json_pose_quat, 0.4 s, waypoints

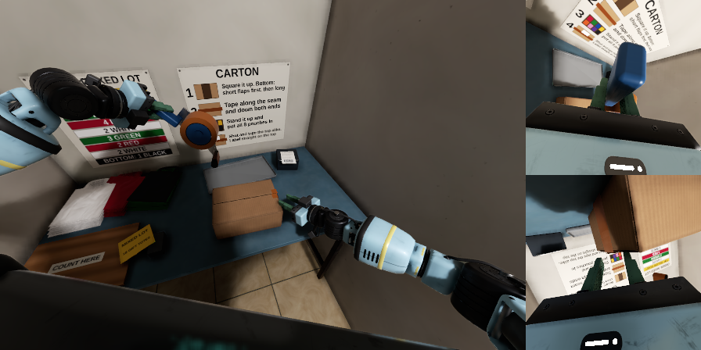R 557 -9 117, 59 76 -27, -79 62 1, 36. L 555 370 448, 84 -26 -47, 16 -73 67, 22. Base. Head 9 41. Camera 95 12 649, 74 11 -66, 15 -99 0
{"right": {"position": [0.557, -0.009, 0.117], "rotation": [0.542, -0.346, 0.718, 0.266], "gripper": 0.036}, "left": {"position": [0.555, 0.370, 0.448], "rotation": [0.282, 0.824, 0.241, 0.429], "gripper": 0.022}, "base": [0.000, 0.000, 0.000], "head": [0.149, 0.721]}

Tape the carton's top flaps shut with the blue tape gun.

{"right": {"position": [0.559, -0.010, 0.129], "rotation": [0.540, -0.348, 0.720, 0.262]}, "left": {"position": [0.555, 0.370, 0.449], "rotation": [0.286, 0.822, 0.242, 0.429], "gripper": 0.000}, "head": [0.152, 0.723]}
